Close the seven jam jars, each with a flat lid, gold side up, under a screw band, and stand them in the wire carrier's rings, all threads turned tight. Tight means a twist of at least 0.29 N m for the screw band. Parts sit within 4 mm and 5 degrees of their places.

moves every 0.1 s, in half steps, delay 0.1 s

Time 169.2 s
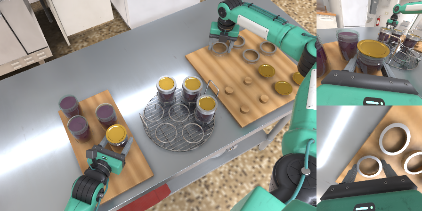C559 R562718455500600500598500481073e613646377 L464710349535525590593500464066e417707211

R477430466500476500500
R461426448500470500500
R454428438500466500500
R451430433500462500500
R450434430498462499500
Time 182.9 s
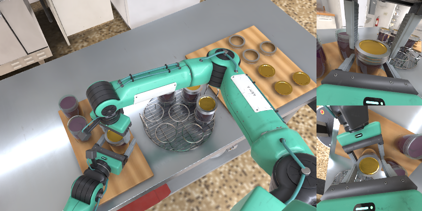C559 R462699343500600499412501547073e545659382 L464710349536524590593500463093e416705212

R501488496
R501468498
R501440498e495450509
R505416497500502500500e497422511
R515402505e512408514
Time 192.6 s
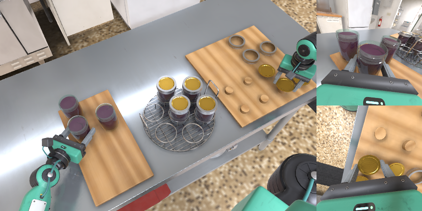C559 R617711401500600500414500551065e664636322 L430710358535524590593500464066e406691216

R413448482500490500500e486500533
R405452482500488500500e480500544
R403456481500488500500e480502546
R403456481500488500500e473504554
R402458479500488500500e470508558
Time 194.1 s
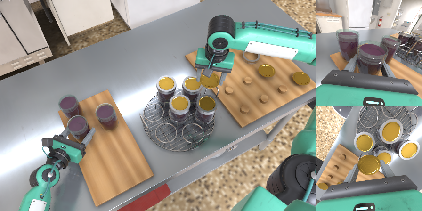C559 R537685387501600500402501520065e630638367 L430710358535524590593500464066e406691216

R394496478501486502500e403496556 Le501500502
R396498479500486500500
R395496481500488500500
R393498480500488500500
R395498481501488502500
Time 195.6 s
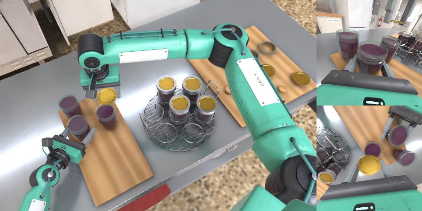C559 R451686372501600499401501485065e546638384 L430710358535524590593500464066e406690216

R397504481501490502500e397496462
R405502482501492502500e405496456
R427502486502494501500
R449500491
R476498497501498502500
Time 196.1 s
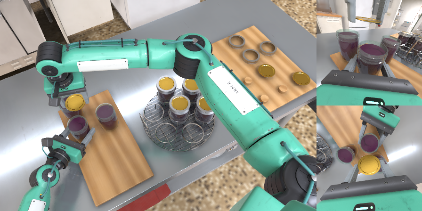C559 R426688367501600500403501477065e521637374 L430710358535524590593500464066e405690216

R494498498
hold
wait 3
R502498499
R504498499
hold
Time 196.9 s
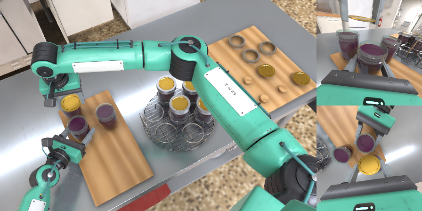C559 R424688367500600500403500477065e518637372 L430710358535524590593500464066e405691216

hold
hold
R505500485
R510504467
R512510454
R514516446498500499500
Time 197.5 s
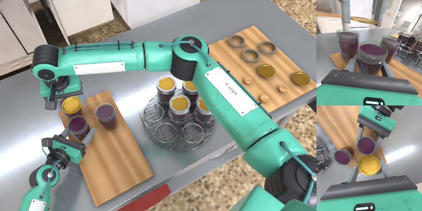C559 R425688364500600500403500477065e519638373 L430710358535524590593500464066e405691216

R513526450
R512532462
R507530477
R503524489
R501514496
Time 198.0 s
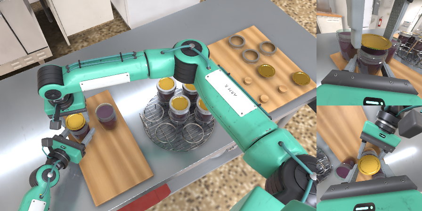C559 R428696353500600500403500477065e520642373 L430710358535524590593500464066e405691216

R503510497501500498520
R502510499
R501506498501500498500
hold
R502494499
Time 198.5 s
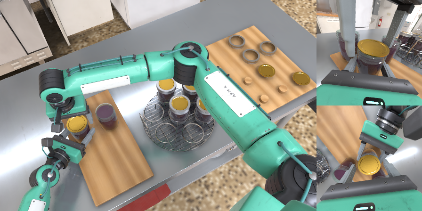C559 R428698353500600500403500477085e520644373 L430710358535524590593500464066e405690216

R502476499500496500500e494480498
R506456500500492500500e499472502
R533450516500484500500
R565460532500478500500
R587470545500470500500
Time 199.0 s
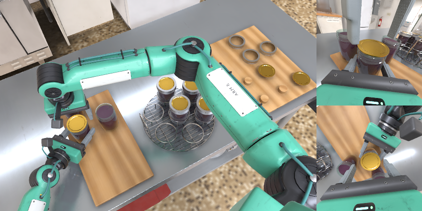C559 R431691354500600500404500471085e522639375 L430710358535524590593500464066e405691216

R592478547500466500500
R592484547500464500500e589494531
R592486547500462500500e588496527
R594488548501462498500e590496521 Le507502504
R594492548499462498500e585502515
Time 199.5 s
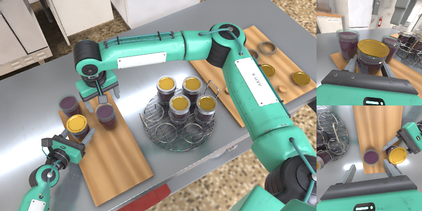C559 R454685368499600500418500442085e547637384 L430710358535524590593500464066e406690216

R590490546500462500500e589500510
R590490546500464500500
R592490547500464500500
R592492547500462500500
R592494547501462498500
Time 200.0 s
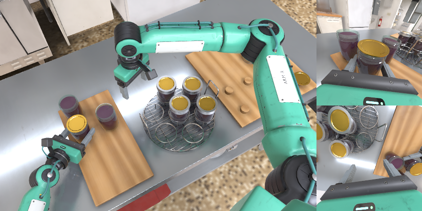C559 R479683381499600500443499418085e573637387 L430710358535524590593500464066e406690216

R592494547501462498500
R592496547500462500500e582496483
R592496547500464500500
R592496547501464498500
R591498544501462498500
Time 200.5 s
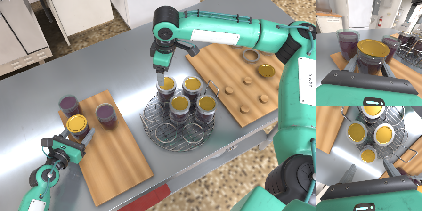C559 R502682394499600499473499404085e597637383 L430710358535524590593500464066e405690216

R590500546502462501500
R592502547502462501500
R590506546500462500500
R590510546500462500500
R589514546502462501500
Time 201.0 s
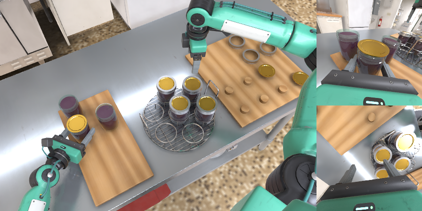C559 R529683409500600499511499401085e616638376 L430710358535524590593500464066e406690216

R590518546502464499500
R589522544501464498500
R587528543500462500500
R585530545502462501500
R585534545502462501500
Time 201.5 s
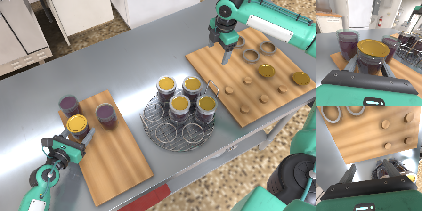C559 R553689422500600499545499411085e629639367 L430710358535524590593500464066e406691216

R585538543502462501500
R581540542502464501500
R583540542502464499500
R583540542502464499500
R580540541502468501500
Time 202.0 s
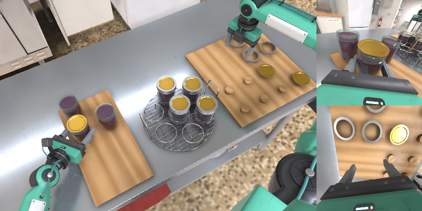C559 R576700435500600499573499432085e636638362 L430710358535524590593500464066e406691216

R574536537502472501500
R556526528502482501500
R540518520502490501500
R520508510
R506500500501498498500
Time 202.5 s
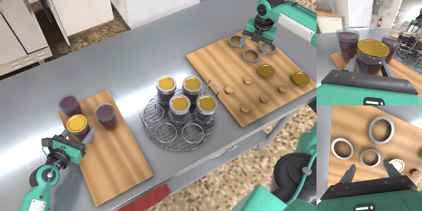C559 R593710444499600500586500449085e636638362 L430710358535524590593500464066e406691216

hold
hold
R501498498
hold
R501504496
R501518496
